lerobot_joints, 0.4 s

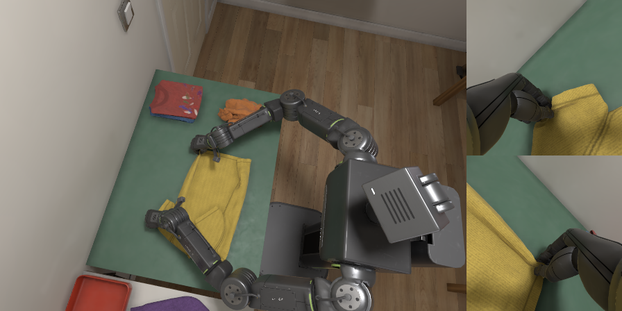R joints 47 44 -65 90 33 -57 50, 585 -225 13, 0 0 -100, 100 1 0, 0, tips 12 30 105, 18 42 106, 3 41 105, -10 38 102, -23 40 92. L joints 57 12 -65 56 28 -57 47, 674 79 14, 0 0 -100, -100 0 0, 0, tips 12 -33 106, 18 -43 106, 5 -42 106, -11 -38 102, -24 -40 92. Torso joints 708. Base. Camera 428 200 1155, 1 -36 -93, -98 -20 7
{"right_j1.pos": 47.4, "right_j2.pos": 44.4, "right_j3.pos": -64.5, "right_j4.pos": 90.4, "right_j5.pos": 33.2, "right_j6.pos": -57.4, "right_j7.pos": 50.0, "right_grip.pos": 0, "right_thumb_x.pos": 12.3, "right_thumb_y.pos": 29.9, "right_thumb_z.pos": 105.0, "right_index_x.pos": 17.7, "right_index_y.pos": 42.1, "right_index_z.pos": 105.5, "right_middle_x.pos": 3.2, "right_middle_y.pos": 41.0, "right_middle_z.pos": 105.2, "right_ring_x.pos": -10.4, "right_ring_y.pos": 38.0, "right_ring_z.pos": 102.0, "right_little_x.pos": -23.4, "right_little_y.pos": 39.6, "right_little_z.pos": 91.7, "left_j1.pos": 57.3, "left_j2.pos": 12.5, "left_j3.pos": -65.0, "left_j4.pos": 55.8, "left_j5.pos": 28.5, "left_j6.pos": -56.9, "left_j7.pos": 46.9, "left_grip.pos": 0, "left_thumb_x.pos": 12.2, "left_thumb_y.pos": -33.1, "left_thumb_z.pos": 105.7, "left_index_x.pos": 18.3, "left_index_y.pos": -43.5, "left_index_z.pos": 105.9, "left_middle_x.pos": 4.6, "left_middle_y.pos": -42.3, "left_middle_z.pos": 105.9, "left_ring_x.pos": -10.6, "left_ring_y.pos": -38.1, "left_ring_z.pos": 102.3, "left_little_x.pos": -23.6, "left_little_y.pos": -40.2, "left_little_z.pos": 92.1, "t1.pos": 708.1, "forward.pos": 0.0, "left.pos": 0.0, "turn_left.pos": 0.0}

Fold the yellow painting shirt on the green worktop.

{"right_j1.pos": 46.1, "right_j2.pos": 46.7, "right_j3.pos": -63.9, "right_j4.pos": 95.3, "right_j5.pos": 30.4, "right_j6.pos": -58.1, "right_j7.pos": 52.8, "right_grip.pos": 0, "right_thumb_x.pos": 17.4, "right_thumb_y.pos": 67.4, "right_thumb_z.pos": 83.5, "right_index_x.pos": 15.4, "right_index_y.pos": 20.9, "right_index_z.pos": 94.4, "right_middle_x.pos": 4.4, "right_middle_y.pos": 31.0, "right_middle_z.pos": 99.6, "right_ring_x.pos": -10.4, "right_ring_y.pos": 38.3, "right_ring_z.pos": 102.3, "right_little_x.pos": -23.4, "right_little_y.pos": 39.5, "right_little_z.pos": 91.7, "left_j1.pos": 56.3, "left_j2.pos": 15.5, "left_j3.pos": -65.1, "left_j4.pos": 63.5, "left_j5.pos": 26.0, "left_j6.pos": -60.1, "left_j7.pos": 50.1, "left_grip.pos": 1, "left_thumb_x.pos": 17.8, "left_thumb_y.pos": -73.6, "left_thumb_z.pos": 81.7, "left_index_x.pos": 15.2, "left_index_y.pos": -22.0, "left_index_z.pos": 94.6, "left_middle_x.pos": 4.1, "left_middle_y.pos": -30.7, "left_middle_z.pos": 98.8, "left_ring_x.pos": -10.6, "left_ring_y.pos": -38.7, "left_ring_z.pos": 102.3, "left_little_x.pos": -23.5, "left_little_y.pos": -41.0, "left_little_z.pos": 92.0, "t1.pos": 707.8, "forward.pos": 0.0, "left.pos": 0.0, "turn_left.pos": 0.0}
